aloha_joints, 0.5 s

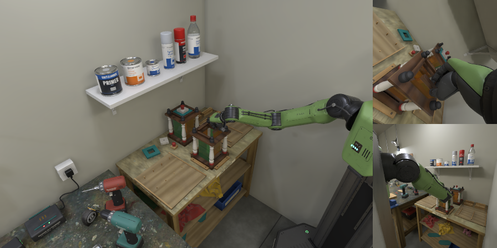R joints 21 47 96 -105 37, 462 -550 262, -28 -27 -92, 54 -84 8, 7, tips 15 35 124, 24 56 125, 6 57 125, -10 38 59. Torso joints 760. Base. Camera 877 442 1067, -18 -79 -58, -96 26 -5
[0.372, 0.814, 1.671, -1.829, 0.647, 0.07, 0.015, 0.035, 0.124, 0.024, 0.056, 0.125, 0.006, 0.057, 0.125, -0.010, 0.038, 0.059, 0.760, 0.000, 0.000, 0.000]

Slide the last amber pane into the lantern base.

[0.376, 0.817, 1.677, -1.837, 0.644, 0.00, 0.017, 0.053, 0.117, 0.022, 0.048, 0.122, 0.006, 0.049, 0.121, -0.010, 0.038, 0.059, 0.716, 0.000, 0.000, 0.000]
